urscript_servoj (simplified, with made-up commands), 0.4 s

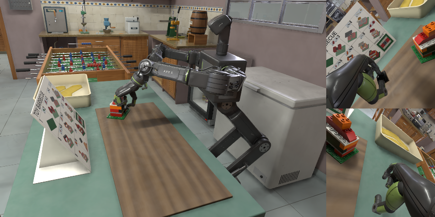R joints 94 38 -89 117 57 -91 88, 487 -124 86, 0 -1 -100, 98 -19 1, 28, tips 16 17 107, 16 77 107, 6 44 74, -10 40 66, -21 39 60. L joints 110 51 -104 93 81 -61 37, 580 251 139, 0 0 -100, -99 14 0, 8, tips 18 -31 107, 18 -62 108, 6 -45 63, -10 -43 56, -22 -42 51. Torso joints 345. Base. Camera 606 1221 581, -19 -89 -42, -98 19 4
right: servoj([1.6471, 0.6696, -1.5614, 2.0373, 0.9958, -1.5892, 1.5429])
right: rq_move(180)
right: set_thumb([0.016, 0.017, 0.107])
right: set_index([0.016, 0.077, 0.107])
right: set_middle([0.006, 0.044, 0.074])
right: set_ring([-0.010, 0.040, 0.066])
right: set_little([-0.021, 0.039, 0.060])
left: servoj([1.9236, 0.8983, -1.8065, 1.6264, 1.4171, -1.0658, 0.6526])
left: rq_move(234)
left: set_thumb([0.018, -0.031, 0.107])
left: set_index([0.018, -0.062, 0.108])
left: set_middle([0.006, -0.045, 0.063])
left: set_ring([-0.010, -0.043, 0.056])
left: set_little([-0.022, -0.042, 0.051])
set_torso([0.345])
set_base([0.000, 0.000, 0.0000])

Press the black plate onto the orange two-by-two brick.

right: servoj([1.6474, 0.6708, -1.5610, 2.0387, 0.9960, -1.5890, 1.5432])
right: set_index([0.016, 0.078, 0.107])
right: set_ring([-0.010, 0.040, 0.065])
left: servoj([1.9063, 0.6400, -1.7711, 1.5365, 1.4349, -1.0680, 0.7255])
left: rq_move(255)
left: set_thumb([0.018, -0.036, 0.104])
left: set_index([0.018, -0.057, 0.106])
left: set_ring([-0.010, -0.042, 0.057])
left: set_little([-0.021, -0.041, 0.051])
set_base([0.000, 0.000, 0.0001])
